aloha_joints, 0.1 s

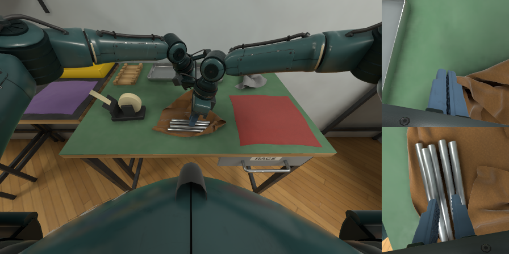R joints 103 22 -110 98 105 -60 -17, 447 -5 859, 1 26 -97, 100 -4 0, 18. L joints 101 14 -109 74 96 -47 -34, 609 -27 894, 38 -37 -85, -91 0 -41, 1. Torso joints 302. Base. Head 0 50. Camera 106 0 1226, 64 0 -77, 0 -100 0
[1.760, 0.242, -1.897, 1.285, 1.681, -0.816, -0.601, 0.01, 1.803, 0.386, -1.913, 1.708, 1.840, -1.048, -0.304, 0.17, 0.302, 0.000, 0.000, 0.000, 0.001, 0.872]

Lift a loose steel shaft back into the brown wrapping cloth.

[1.760, 0.242, -1.897, 1.286, 1.680, -0.815, -0.599, 0.00, 1.806, 0.388, -1.911, 1.709, 1.842, -1.051, -0.305, 0.17, 0.302, 0.000, 0.000, 0.000, 0.003, 0.872]
